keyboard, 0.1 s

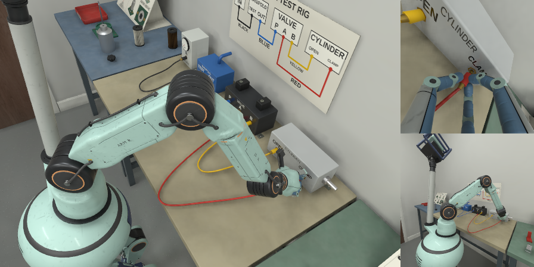R 353 872 610, 63 61 48, 71 -21 -67, 11, tips 0 -17 146, 9 6 144, -10 8 144. Base. Camera 924, 2 73 68, 100 -2 0

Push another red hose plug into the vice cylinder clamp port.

> d1 w1 x11
